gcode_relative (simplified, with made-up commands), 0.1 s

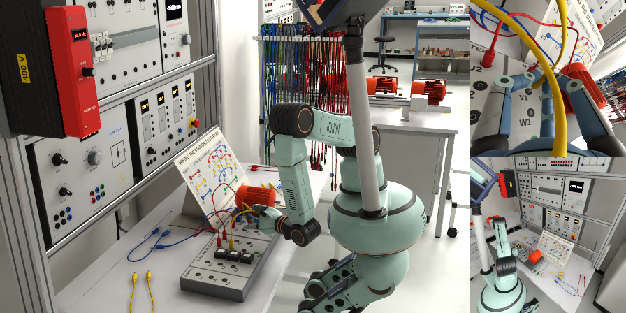R 294 215 104, 89 -44 -14, -41 -89 20, 6, tips 0 -21 146, 5 0 146, -5 2 147. Base. Camera -184 1589 881, 33 -87 -36, -94 -34 -3

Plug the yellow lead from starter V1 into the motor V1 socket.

G91 G1 X1.9 Y-0.9 Z4.1 A1.5 B2.7 C0.0 S10.4
